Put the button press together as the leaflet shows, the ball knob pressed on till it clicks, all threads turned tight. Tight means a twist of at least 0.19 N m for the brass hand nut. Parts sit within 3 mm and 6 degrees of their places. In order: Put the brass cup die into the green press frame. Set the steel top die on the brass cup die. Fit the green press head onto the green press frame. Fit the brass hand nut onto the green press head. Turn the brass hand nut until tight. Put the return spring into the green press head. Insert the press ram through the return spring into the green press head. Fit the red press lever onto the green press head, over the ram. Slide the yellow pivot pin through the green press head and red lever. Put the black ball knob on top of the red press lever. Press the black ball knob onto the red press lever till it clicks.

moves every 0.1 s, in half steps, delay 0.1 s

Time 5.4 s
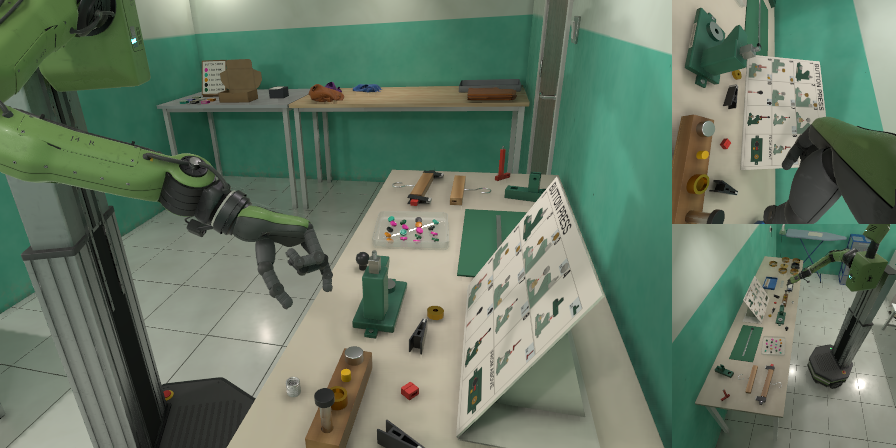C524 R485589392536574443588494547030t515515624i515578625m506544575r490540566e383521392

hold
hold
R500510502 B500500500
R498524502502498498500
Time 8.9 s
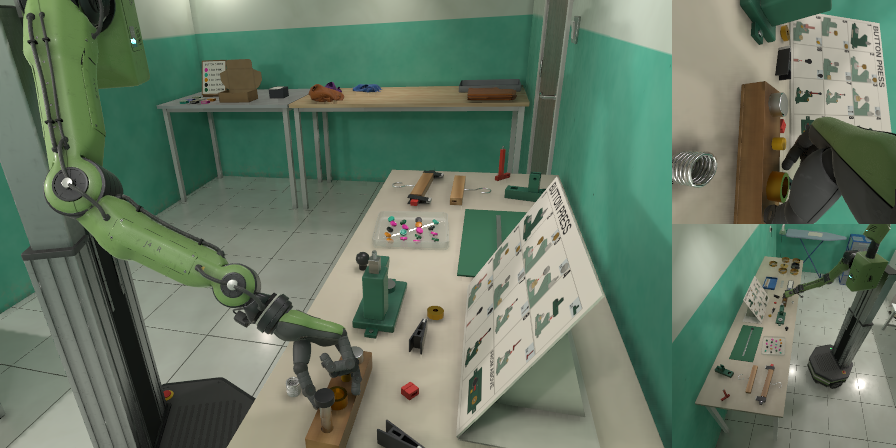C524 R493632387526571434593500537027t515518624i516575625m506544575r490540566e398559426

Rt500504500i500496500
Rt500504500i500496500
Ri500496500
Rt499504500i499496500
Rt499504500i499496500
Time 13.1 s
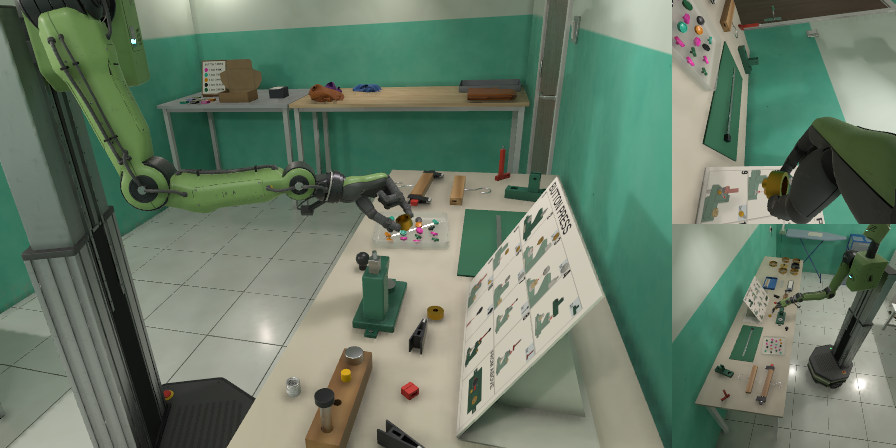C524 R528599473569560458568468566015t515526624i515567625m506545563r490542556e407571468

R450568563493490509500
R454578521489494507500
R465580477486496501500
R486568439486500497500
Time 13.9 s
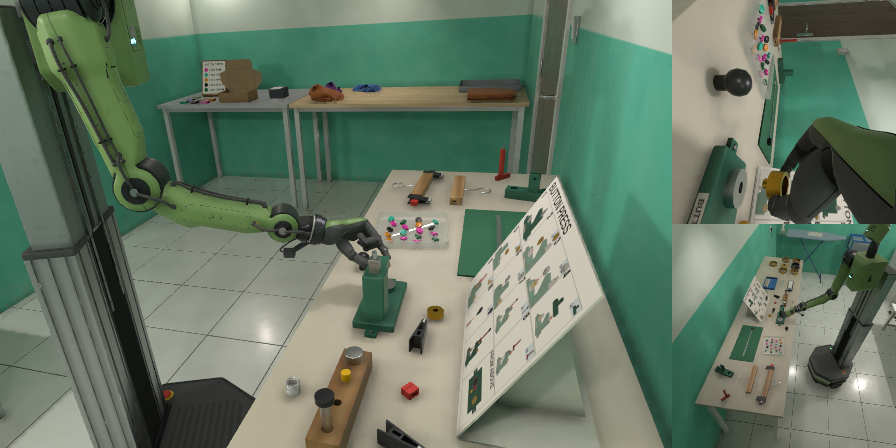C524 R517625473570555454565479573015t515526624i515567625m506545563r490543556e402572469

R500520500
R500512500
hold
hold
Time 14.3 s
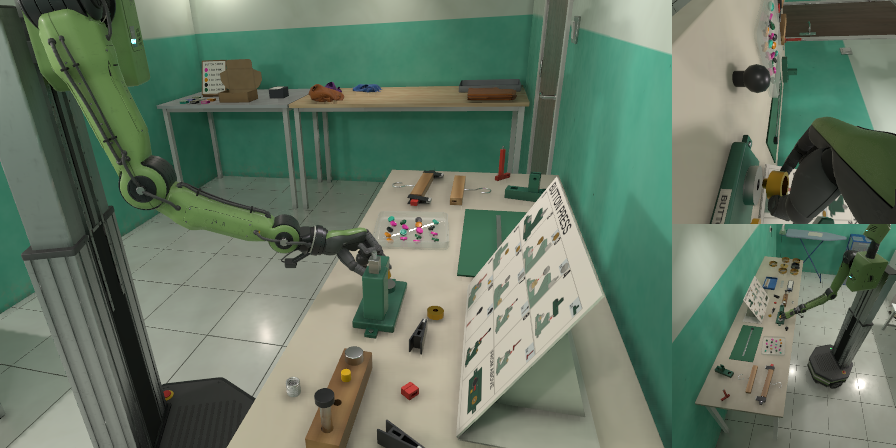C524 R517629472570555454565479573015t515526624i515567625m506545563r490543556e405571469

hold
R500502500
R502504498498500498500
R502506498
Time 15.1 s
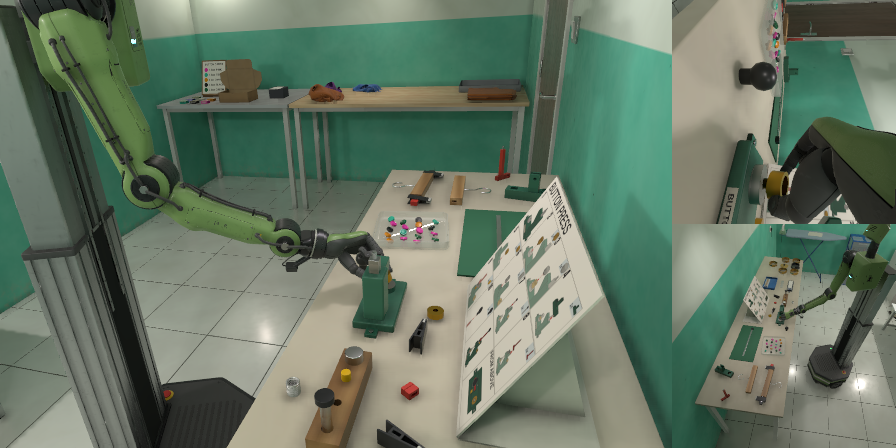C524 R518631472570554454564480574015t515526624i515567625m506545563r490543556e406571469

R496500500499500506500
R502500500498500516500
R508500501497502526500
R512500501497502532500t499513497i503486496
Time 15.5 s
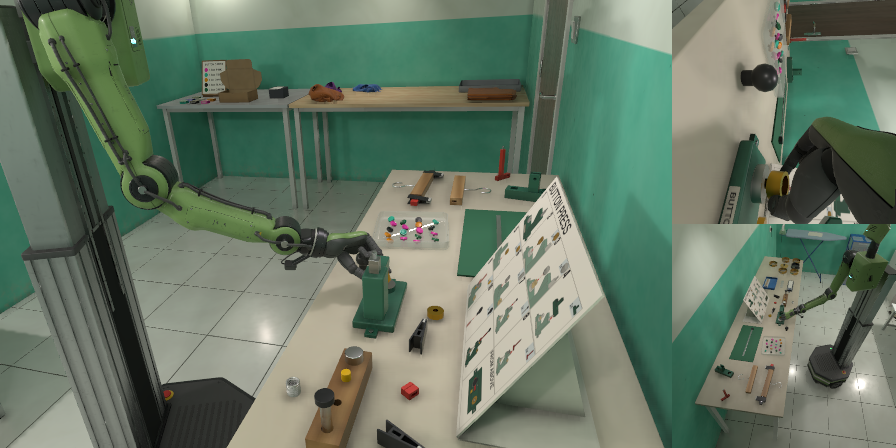C524 R517631472567557453565484574015t515527624i515567625m506545563r490543556e406571469

R512500503497502532500
R508502501498502522500
R504504502499500512500
R500506500
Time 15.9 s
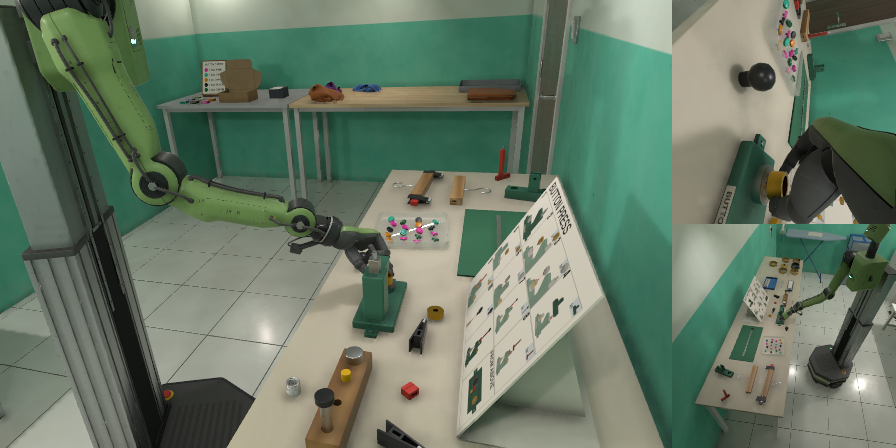C524 R519632472553570451568499573015t513526624i516567625m506545563r490543556e412569470

R500504500
Rt502514497
R500502500
hold
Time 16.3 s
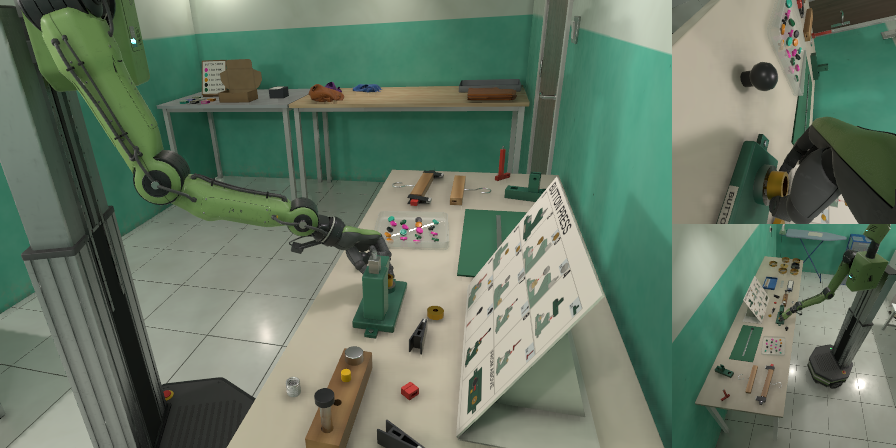C524 R519633472552570451568500573015t513526624i516567625m506545563r490543556e412569470

hold
hold
R500500500502502500500
R500500500502502502500t503514496
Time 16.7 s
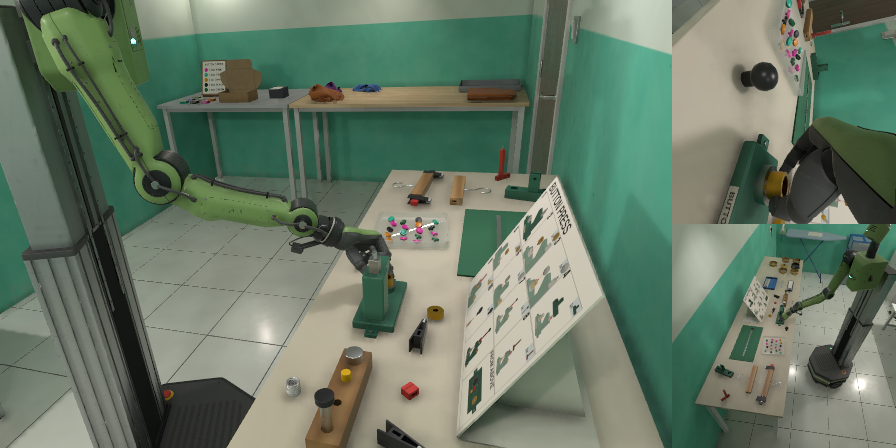C524 R519633472552570451568500573015t514526624i516567625m506545563r490543556e412569470

R500502500502502502500
R502502500502502502500
hold
R502502500502502502500
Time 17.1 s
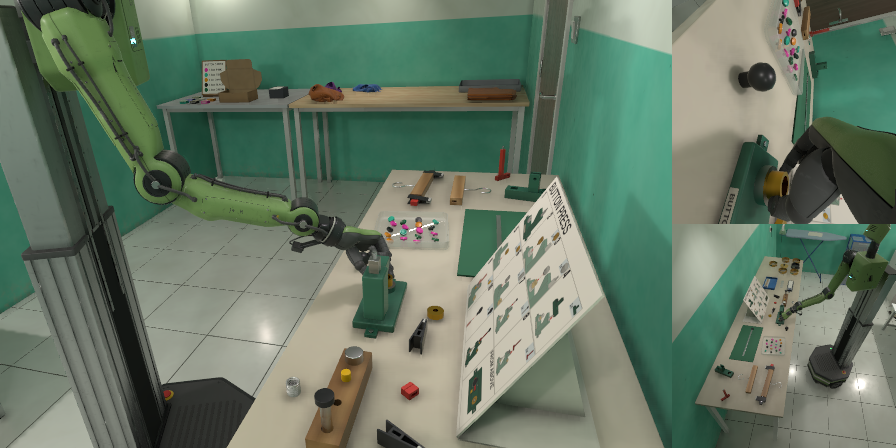C524 R519633472551571452569499572015t515526624i516567625m506545563r490543556e412569470

hold
R500502500502502500500
hold
hold
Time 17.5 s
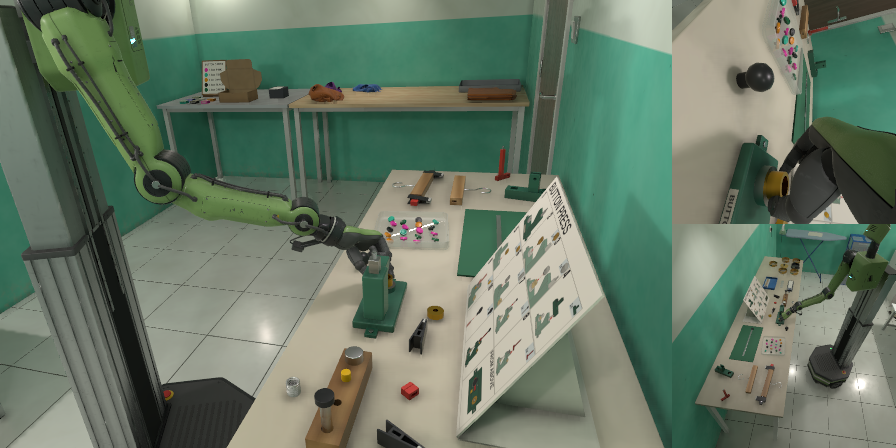C524 R519633472550572452570498571015t515526624i516567625m506545563r490543556e413569470

Rt502511498i501491498
Rt500504499i500497499
Rt500499500i500501500
R502502500t500498500i500502500
Rt500497500i500503500
Rt500496500i500504500
Rt501493500i500506500m500499505r500498504
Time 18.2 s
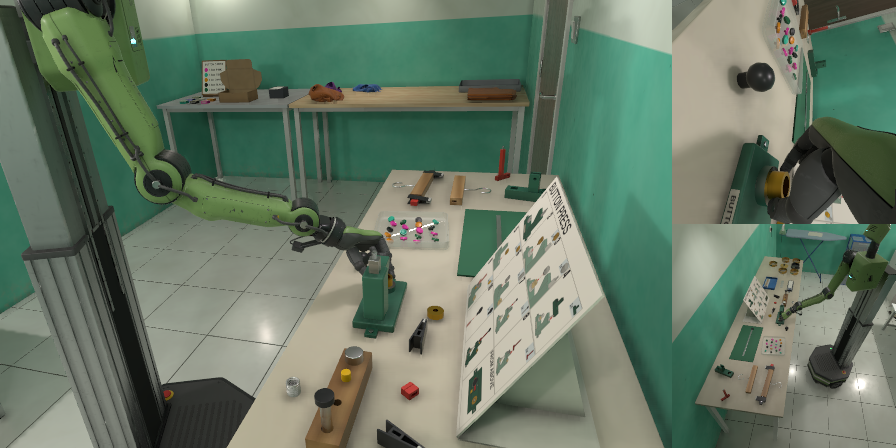C524 R519634472550572452570498571019t514523624i516569625m506545563r490543556e413569470

Rt501495500m500499506r500497506
Rm500500506r500498507
Ri499502500m500500506r500499506
Rm500500505r500500504
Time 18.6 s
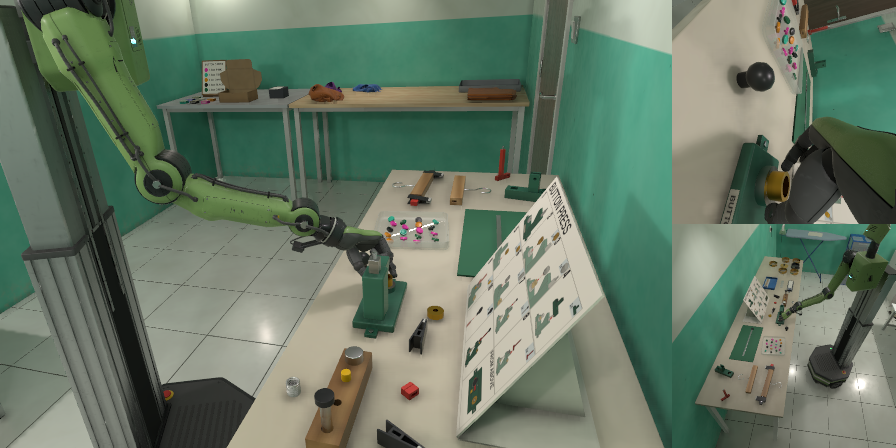C524 R519633472550572452570498571027t515518624i516575625m506544569r490541562e413569470

Rm500499504r500500503
hold
Rm500500501
Rm500500501
R498498500t500498500i500502500
R496490502
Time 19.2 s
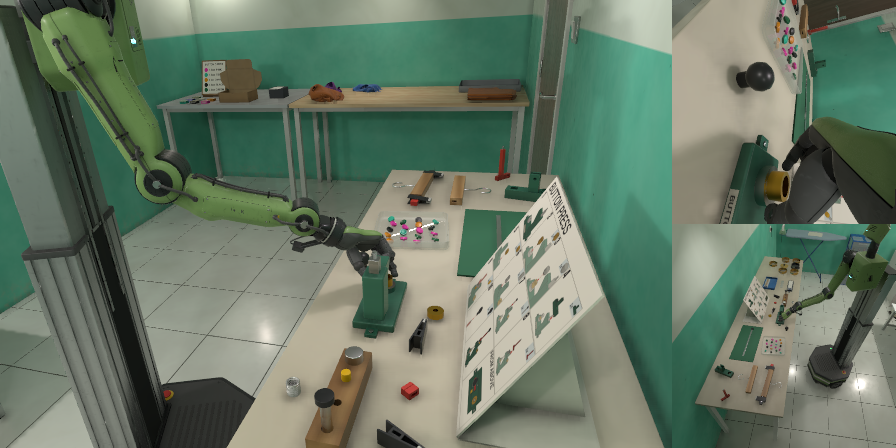C524 R519633472550572452570498571028t515517624i515576625m506543574r490540566e413569470

R493482507
R487470511500498500500
R483462514
R484454516500498500500
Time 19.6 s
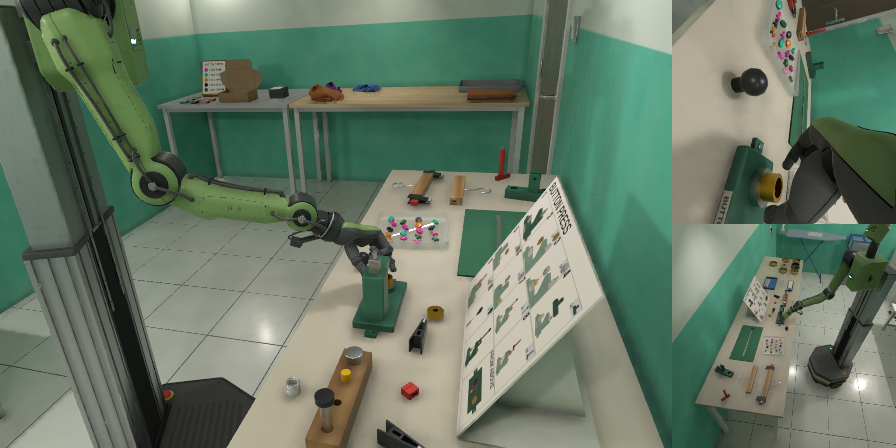C524 R517629474551572453569498572030t515516624i515578625m506543574r490540566e408570471

R480454518500498500500
R464452524506500501500
R446456522512504503500
R427468493514510503500
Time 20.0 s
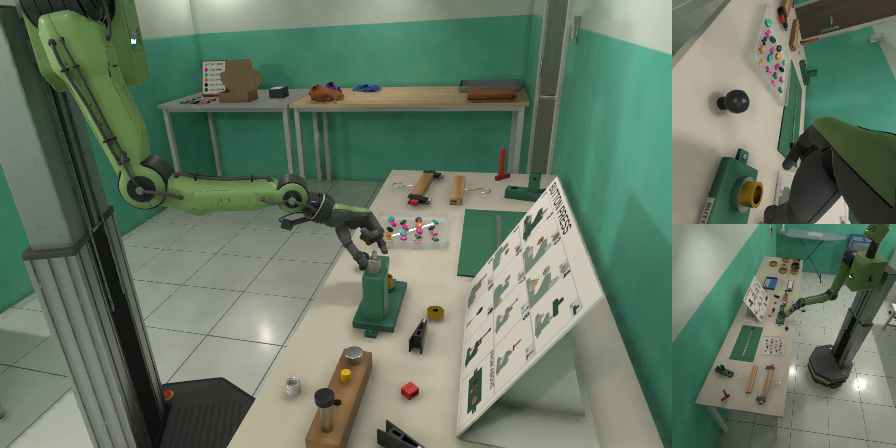C524 R511619478550574455569497572030t515516624i515578625m506543574r490540566e399572472

R417482458510514501500
R424494425504512498500
R438500408498510496500
R453502398492508497500
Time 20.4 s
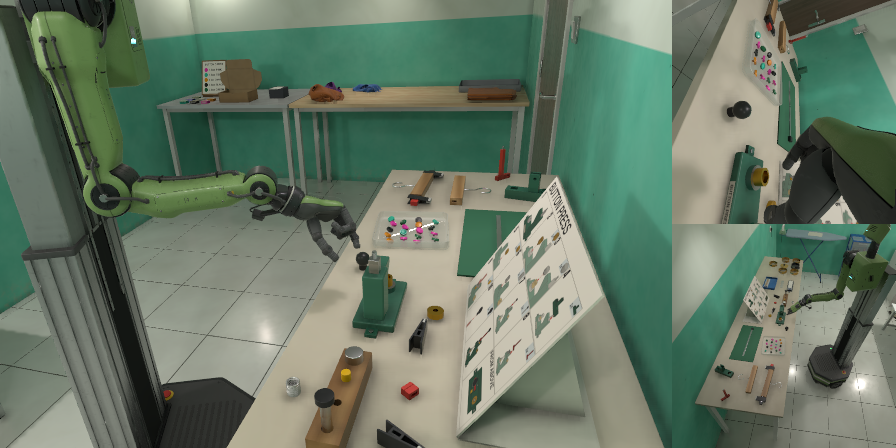C524 R497615471547577456574492566030t515516624i515578625m506543574r490540566e386573466

R463502395490504497500
R477500392488504497500
R488500389488504497500
R504504387488506499500
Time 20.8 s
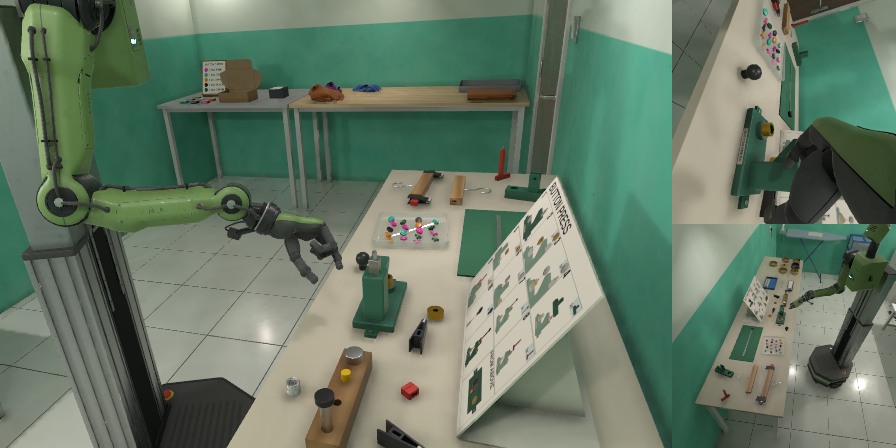C524 R488615447547572449577495564030t515516624i515578625m506543574r490540566e377568442

R519508387490508501500
R535512396494514503500
R543516407498518504500
R539516434500518504500
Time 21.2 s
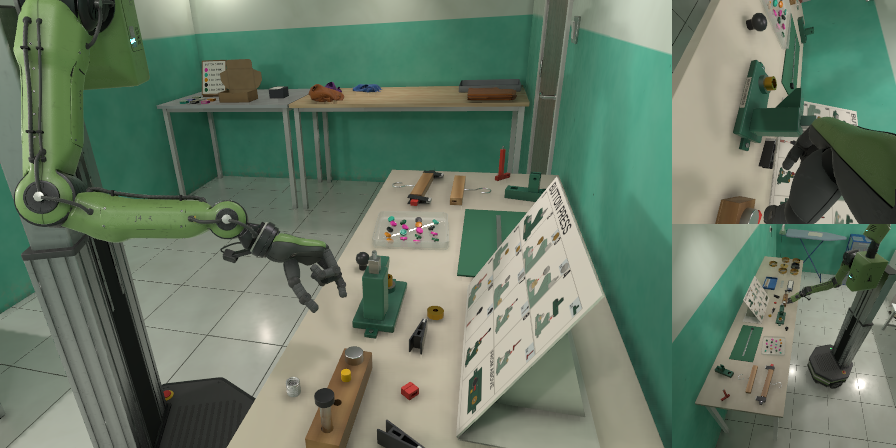C524 R492618424542569441582499558030t515516624i515578625m506543574r490540566e384564431

R530512459502514504500
R516506480502508502500
R505502493
hold
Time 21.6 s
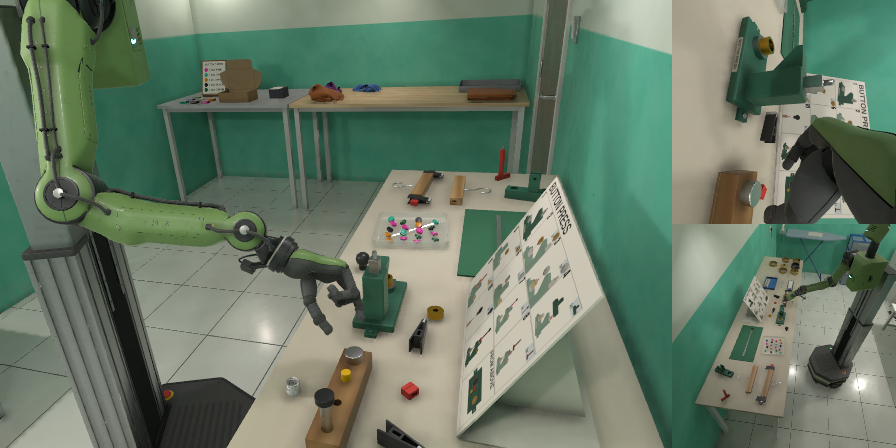C524 R497620416535571439586500550030t515516624i515578625m506543574r490540566e390564431

hold
R502510496
R505520491500502500500
R509528489
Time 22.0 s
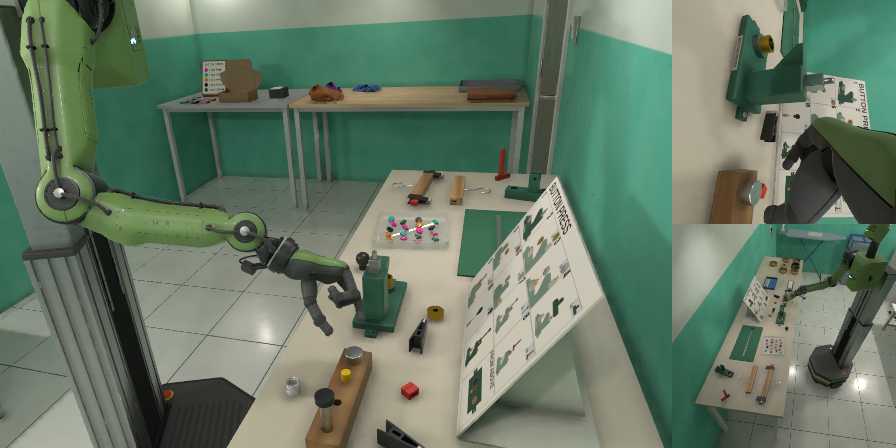C524 R497622416535571439586500550030t515516624i515578625m506543574r490540566e391564432

R511532487500502500500
R509536485
R509534485500502500500
R507528487
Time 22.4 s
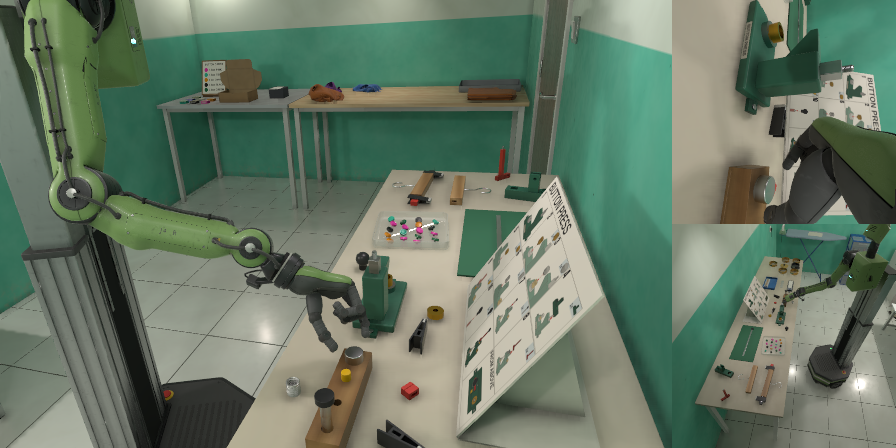C524 R499629413535571438587500549030t515516624i515578625m506543574r490540566e396565435

R505520491500502500500
R502512496
hold
hold
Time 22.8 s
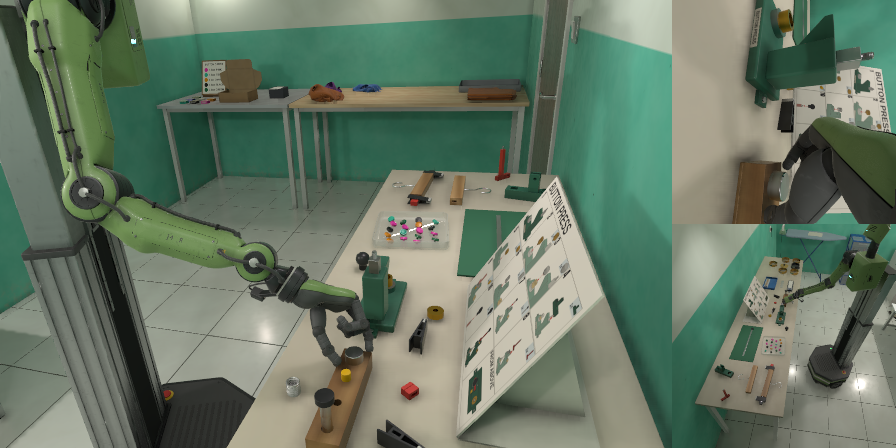C524 R500632411534571438588500548030t515516624i515578625m506543574r490540566e398565435

hold
Rt500505500i500495500
hold
Rt500505500
Rt500504500i500496500
Rt500503500i500496500
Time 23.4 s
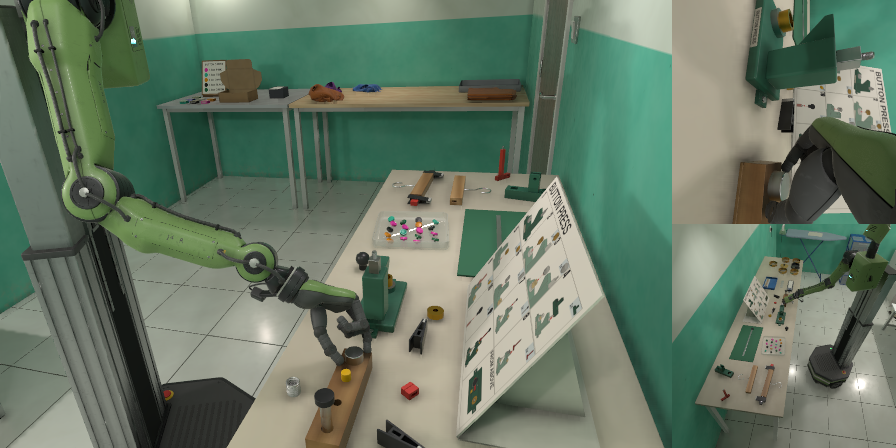C524 R500632411534571438588500548023t515521624i515573625m506543574r490540566e398565435

Rt500503500i500496500
Rt500503500i500496500
Rt500504500i500496500
Ri500496500
Rt500504500i500498500
Rt500502500i500497500
Rt500507498i501492498m500500498r500500498
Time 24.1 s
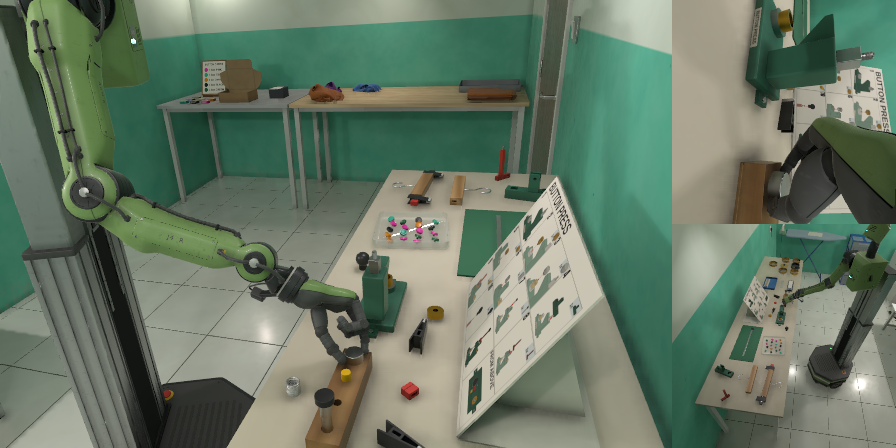C524 R500632411534571438588500548015t515525625i515568626m506543574r490540566e398565435

Rt501512497i502487497m500500497r500500497
Rt501513496i502486496m500500497
Rt501514496i502486496m500500497r500500497
Rm500500497r500500497
Rt501514497m500500497
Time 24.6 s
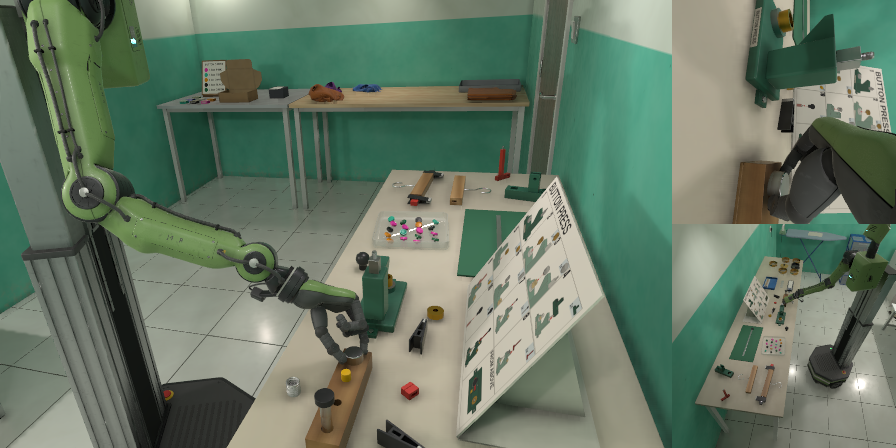C524 R500632411534571438588500548014t515526624i515567625m506543570r490541561e398565435

Rm500500497r500501497
hold
R500492500m500500497r500501497
R500482500
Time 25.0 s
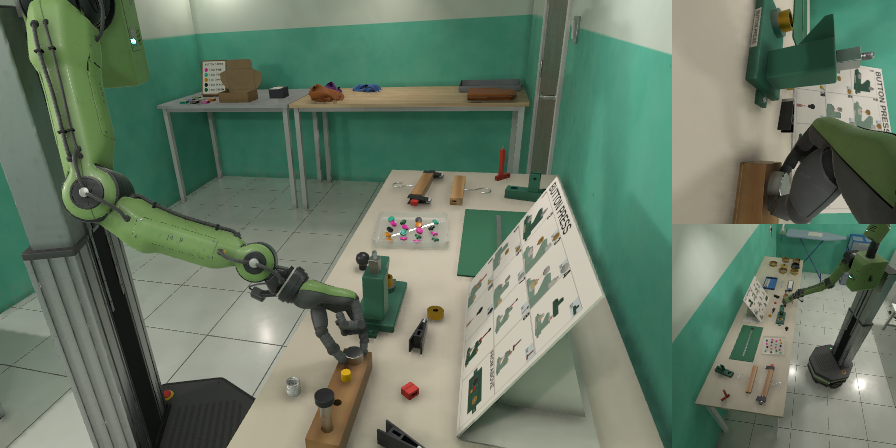C524 R500632411534571438588500548014t515526624i515567625m506544567r490541559e398565435

R504464502m500500497r500501498
R508450503500502498500
R526436513500502496500
R547430529499500494500m500501499r500501499
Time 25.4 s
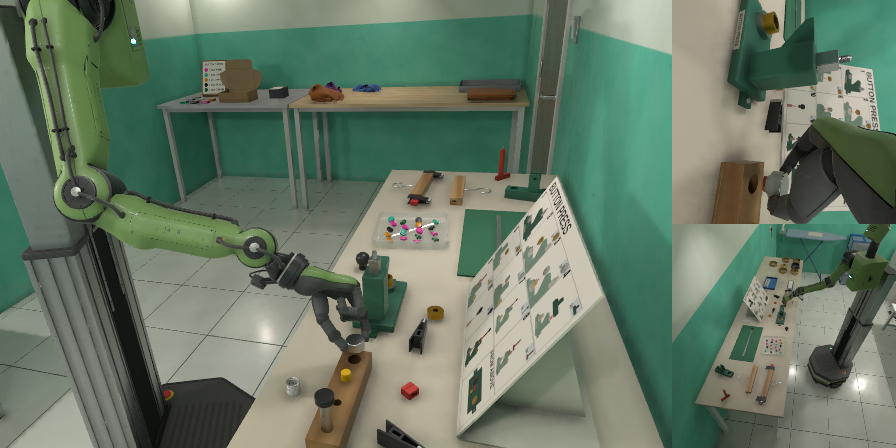C524 R502623412534570438588499547014t516526624i515567625m507544564r490543556e396564433

R565426544501498492500
R570432555503498492500
R569438563503498494500
R566444572506496495500
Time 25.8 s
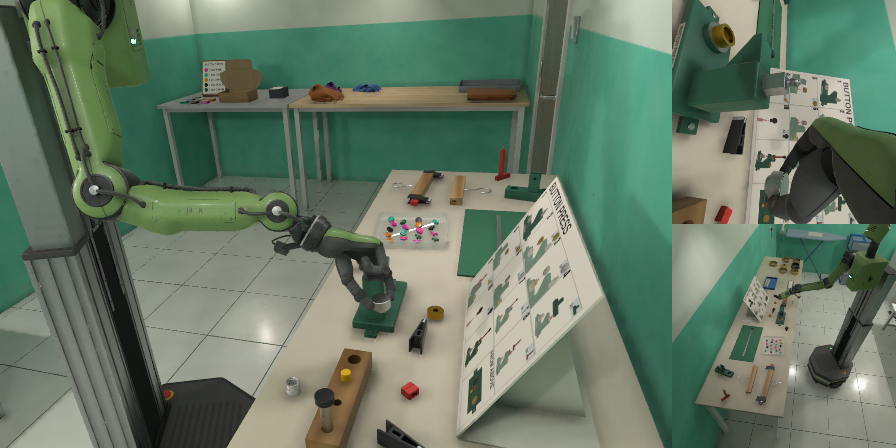C524 R516608423539570439587494548014t516526624i515567625m506544563r490543556e405564438

R559452580506496499500
R555458589508494501500
R550464595508492503500
R541472600509492505500
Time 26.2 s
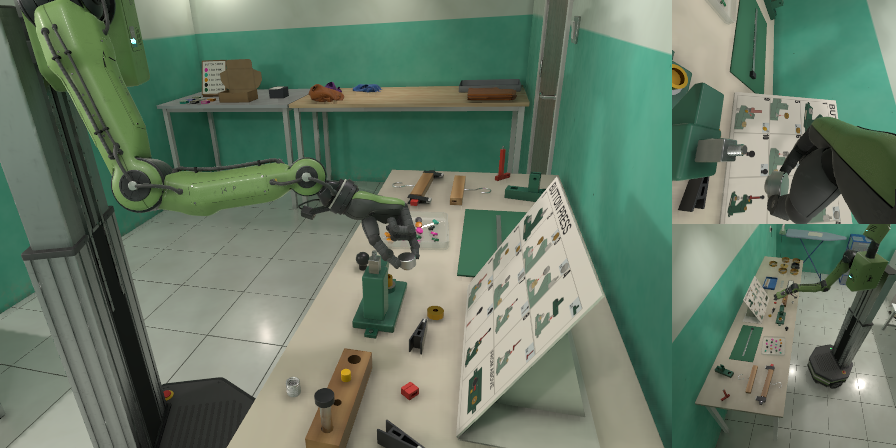C524 R528599440540573445585492551014t516526624i515567625m506544563r490543556e416565450

R531480605509490507500
R523488610509486509500
R512500611507484511500
R499512611504482516500
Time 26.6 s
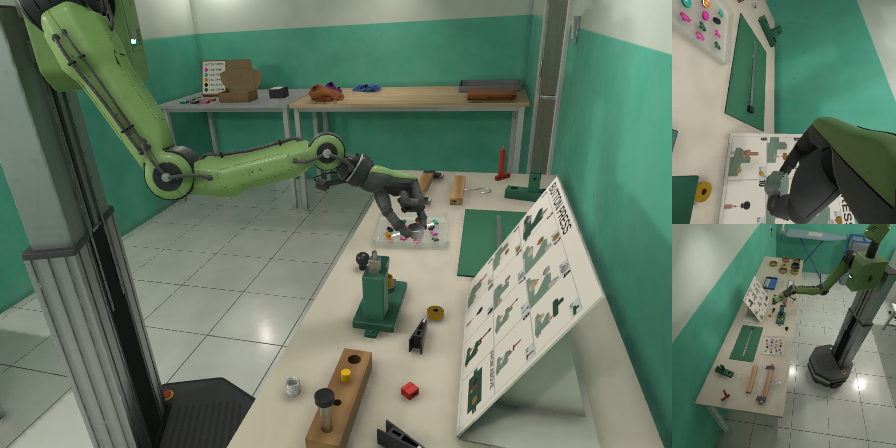C524 R533597463540578452581494558014t516526624i515567625m506544563r490543556e423564464

R484530596500480520500
R463554574494478523500
R449574535488480521500
R445584494484484518500
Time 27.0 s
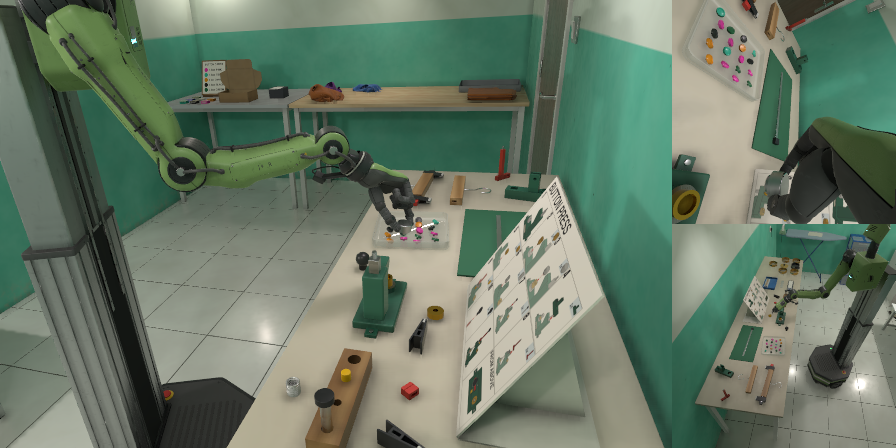C524 R527608478534582454572509569014t516526624i515567625m506544563r490543556e423565473

R455580471485490512500
R471568471489494507500
R486552481
R495540492
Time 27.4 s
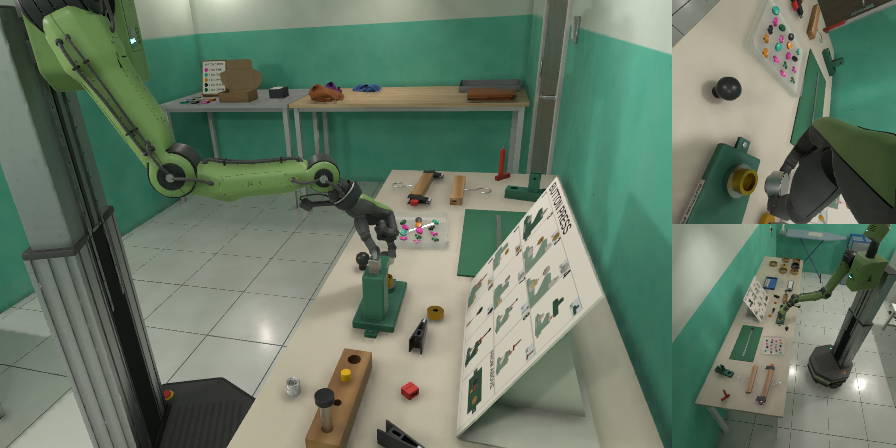C524 R520622472532580449567519572014t516526624i515567625m506544563r490543556e419566471

R498526500
R500510502
hold
R500498500
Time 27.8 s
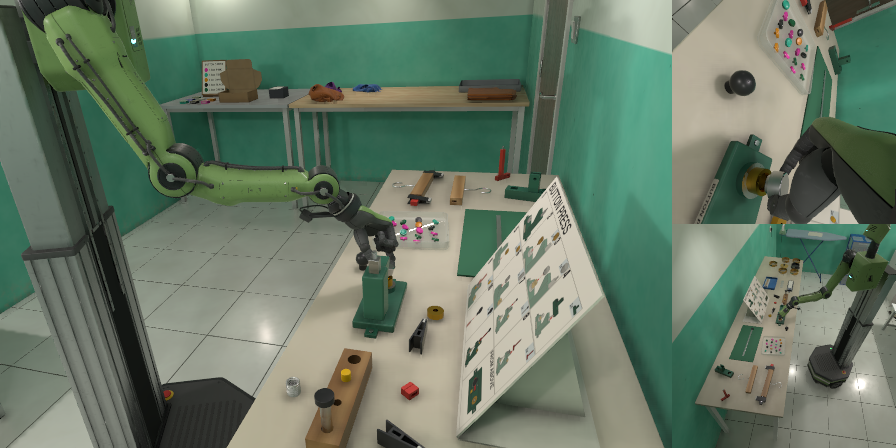C524 R520626472532580449567519572014t516526624i515567625m506544563r490543556e420566471

hold
R498500500498498498500
R494504503496494496500
R494506503495494494500
R496508500
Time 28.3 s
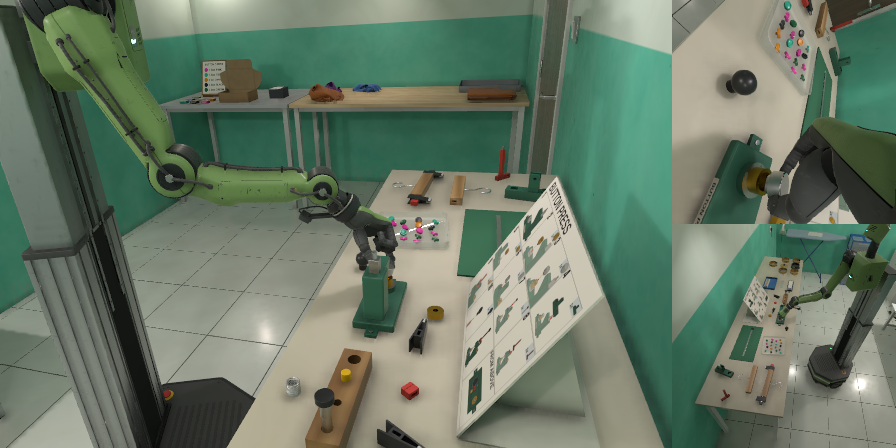C524 R520626472534579449566519573014t516526624i515567625m506544563r490543556e419567471

R500506500
R504502500
R506500501
R504500502500500498500
